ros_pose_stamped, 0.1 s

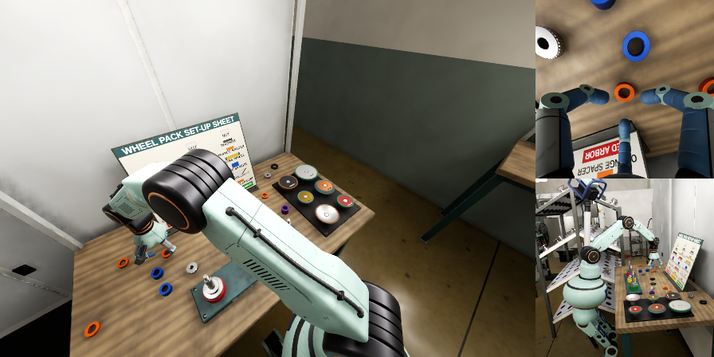R 507 297 890, 0 0 -100, 83 56 0, 47, tips 0 -32 133, 28 16 133, -27 16 132. Base. Head -36 44. Camera 38 161 1536, 58 -43 -69, -59 -80 0
pose: {position: {x: 0.5073, y: 0.2966, z: 0.8905}, orientation: {x: -0.467, y: -0.884, z: -0.003, w: 0.000}}
gripper: {position: 0.0471}
thumb: {thumb_x: 0.0000, thumb_y: -0.0316, thumb_z: 0.1331}
index: {index_x: 0.0278, index_y: 0.0156, index_z: 0.1325}
middle: {middle_x: -0.0269, middle_y: 0.0156, middle_z: 0.1324}
base: {forward: 0.0000, left: 0.0000, turn_left: 0.000}
head: {pan: -0.636, tilt: 0.765}

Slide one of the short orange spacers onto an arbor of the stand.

pose: {position: {x: 0.5076, y: 0.2968, z: 0.8880}, orientation: {x: -0.467, y: -0.884, z: -0.003, w: 0.000}}
gripper: {position: 0.0449}
thumb: {thumb_x: 0.0000, thumb_y: -0.0296, thumb_z: 0.1326}
index: {index_x: 0.0259, index_y: 0.0146, index_z: 0.1325}
middle: {middle_x: -0.0250, middle_y: 0.0146, middle_z: 0.1323}
